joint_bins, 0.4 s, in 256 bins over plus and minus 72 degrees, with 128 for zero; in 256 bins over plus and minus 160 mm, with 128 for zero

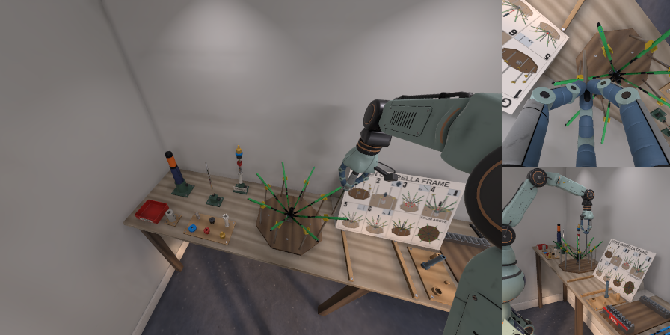R joints 0 19 83 0 70 -99, 517 -1 308, 0 0 -100, -16 99 0, 2, tips 0 -9 147, 9 4 147, -8 4 147. Torso joints 272. Base. Camera 54 230 740, 72 18 -67, 24 -97 0

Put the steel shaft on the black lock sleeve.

108 133 118 125 133 130 1 128 128 128 127 127 127 129 127 127 128 128 128 128
